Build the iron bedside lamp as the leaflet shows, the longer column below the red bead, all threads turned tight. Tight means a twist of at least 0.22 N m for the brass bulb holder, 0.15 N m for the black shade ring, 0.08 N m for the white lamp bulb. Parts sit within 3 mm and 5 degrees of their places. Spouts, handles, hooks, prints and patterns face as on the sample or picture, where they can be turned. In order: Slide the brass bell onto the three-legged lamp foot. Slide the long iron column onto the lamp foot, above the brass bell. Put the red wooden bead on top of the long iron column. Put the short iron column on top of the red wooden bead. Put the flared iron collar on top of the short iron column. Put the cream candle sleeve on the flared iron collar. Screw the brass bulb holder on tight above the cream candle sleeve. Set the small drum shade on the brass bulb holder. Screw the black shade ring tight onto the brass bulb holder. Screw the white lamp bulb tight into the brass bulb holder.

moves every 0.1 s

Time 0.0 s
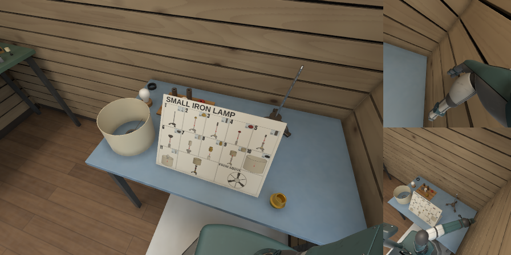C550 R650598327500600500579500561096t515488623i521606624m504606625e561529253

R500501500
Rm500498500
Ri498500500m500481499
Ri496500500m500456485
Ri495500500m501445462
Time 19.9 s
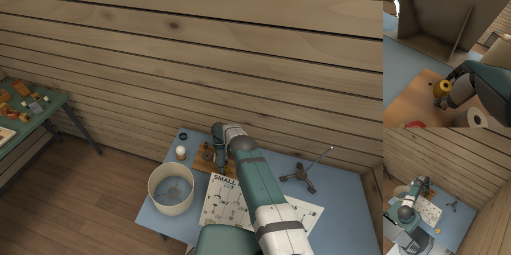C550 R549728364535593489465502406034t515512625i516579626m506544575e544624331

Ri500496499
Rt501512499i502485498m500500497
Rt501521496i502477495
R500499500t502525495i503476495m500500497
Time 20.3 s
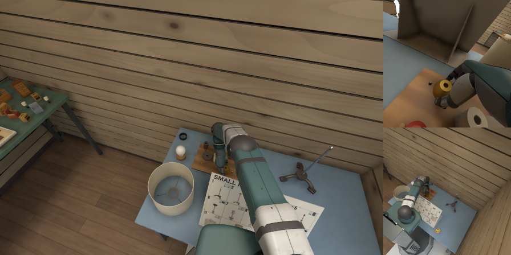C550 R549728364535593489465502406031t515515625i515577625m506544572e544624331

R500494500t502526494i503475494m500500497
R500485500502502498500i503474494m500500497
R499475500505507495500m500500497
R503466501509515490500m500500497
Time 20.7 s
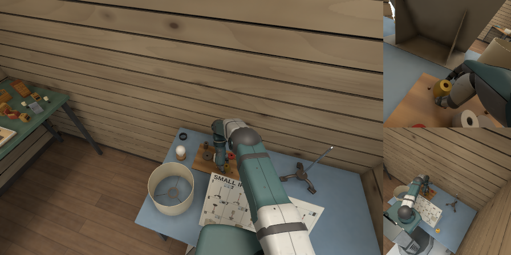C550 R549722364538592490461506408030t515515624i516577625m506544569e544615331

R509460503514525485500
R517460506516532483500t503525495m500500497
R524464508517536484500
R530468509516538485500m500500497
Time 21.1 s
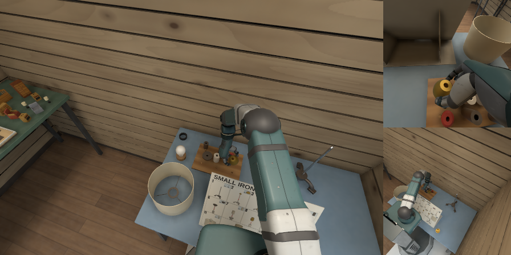C550 R557704367556582489428542444030t515515624i516577625m506544565e548592329

R533471509515539487500
R535472508514540488500
R537473508514540490500m500501499
R538474507513540491500
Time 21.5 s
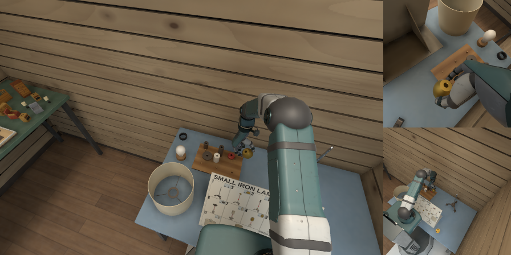C550 R573691370557577471420561502030t515515624i516577625m506544563e559577324

R539475505513540492500
R539474504513541493500
R540474502513541495500
R541474500514541496500
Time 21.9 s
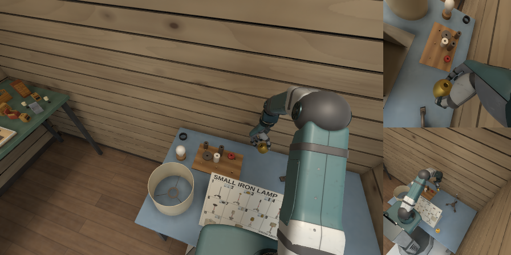C550 R590680371541579455445561558031t515515624i516577625m506545563e569566316

R542474499514541497500
R542473497514541498500
R543474494515541499500
R543474492515541500500
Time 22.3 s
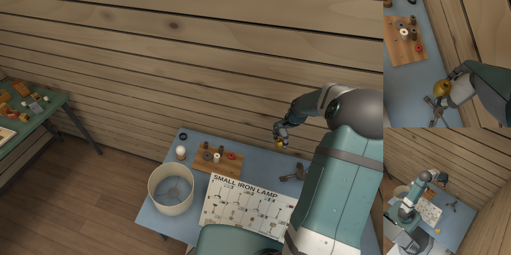C550 R607669369514589456494545589031t515515624i516577625m506545563e577556305

R544473490516541501500
R544473488517540501500
R544474485517539502500
R544474483518539503500
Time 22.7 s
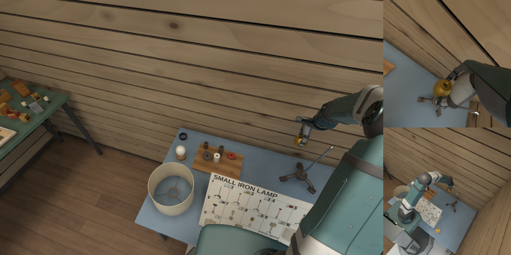C550 R625657365491597478548523585031t515515624i516577625m506545563e581547293

R543474481520539503500
R543474479521538503500t504526495
R542475476521537504500
R537482477520532504500
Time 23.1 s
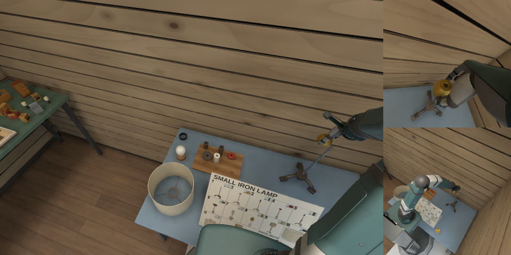C550 R642646358483597517586506550031t516515624i516576625m506545563e582541281

R530494481517525503500
R520504487512517502500
R510510493
R503509497501502500500
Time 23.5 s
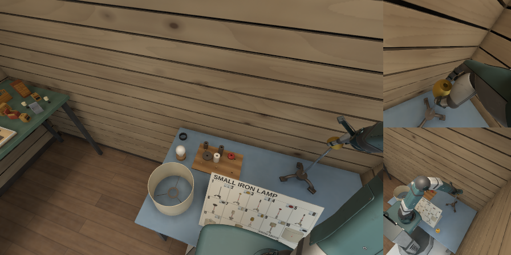C550 R649647354486593534595502532031t517515625i516576625m506545563e584540278

hold
hold
hold
hold
R501502500499499500500
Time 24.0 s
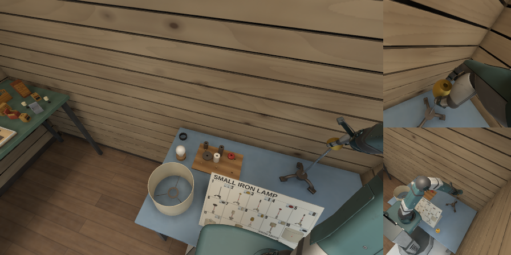C550 R649648354486593534595502532031t517515625i516576625m506545563e584541278

R502504500
R502507500499499500500
R501509499499499500500
R500510499
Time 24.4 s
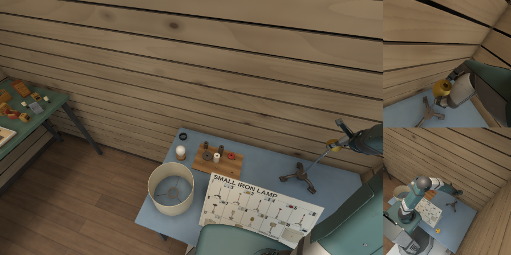C550 R650651354486594532594503533031t517515625i516576625m506545563e586542279

R500511500
R500515500
R500520500t501526495
R500528500
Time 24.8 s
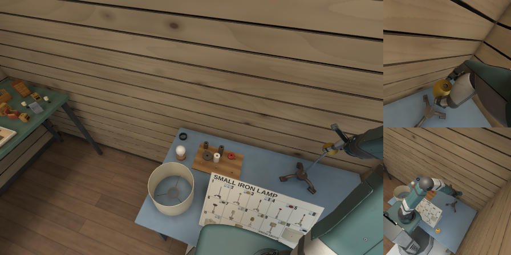C550 R650658354486594532594503533030t517515625i516575625m506545563e588544282

R500533500
R500537499
R500539499
R500539499
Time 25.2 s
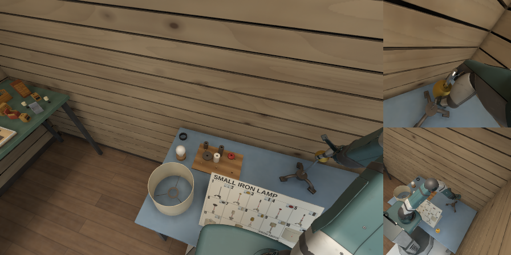C550 R650674354486594532594503533030t516515625i516576625m506545563e595552288

R500539499
R501539499
R501540499
R500540499
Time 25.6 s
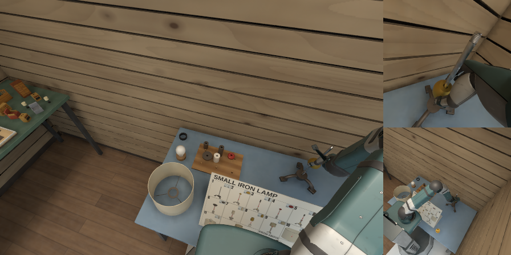C550 R650691354486594532594503533030t516515625i516576625m506545563e602563295

R500539499
R501539499
R501538499
R500536499
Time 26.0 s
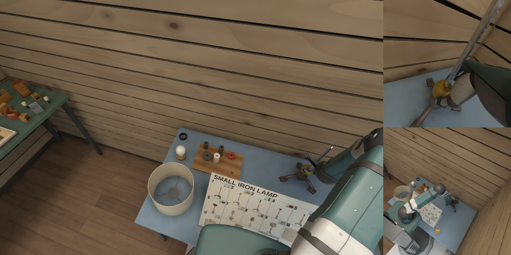C550 R650705354486594532594503533030t516515625i516576625m506545563e607576301

R500532499
R501525499
R501518499
R500512499
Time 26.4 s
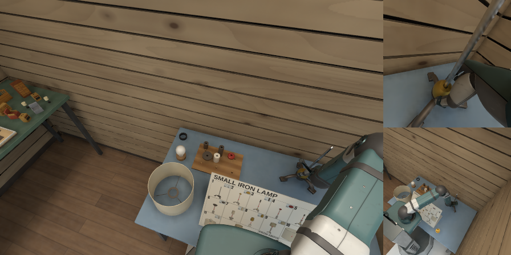C550 R650717354486594532594503533030t516515625i516576625m506545563e610585303

R500508500
R500505500
hold
hold
Rt501513498i501487498
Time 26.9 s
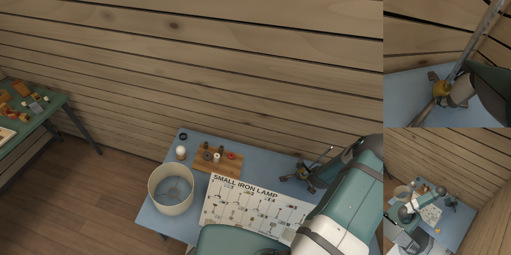C550 R650718354486594532594503533030t516515625i516576625m506545563e610587304

Rt501500500i500499500
Rt500498500i500502500
Rt500496500i500504500
Rt499491500i500510500m500499503
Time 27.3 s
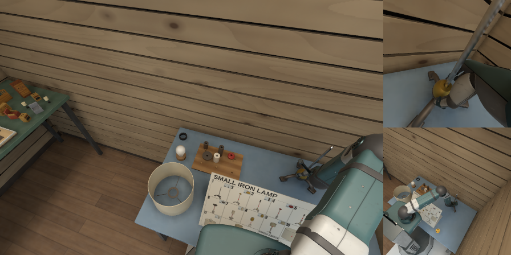C550 R650718354486594532594503533034t517513625i516579626m506545563e610587304

Rt499491500i500510500m500500506
Rt499495500i500505500m500500506
Rt499500500m500500506
Rm500499505
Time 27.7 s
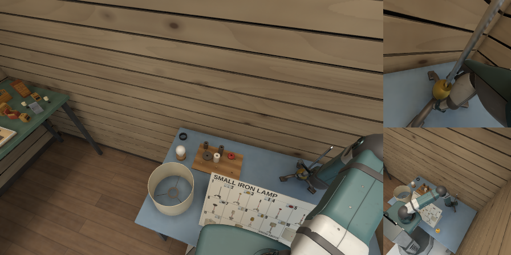C550 R650718354486594532594503533046t516505625i515587626m506544570e610587304

Rm500499504
hold
hold
R502498496500501500500t500510500i500489500m500500501
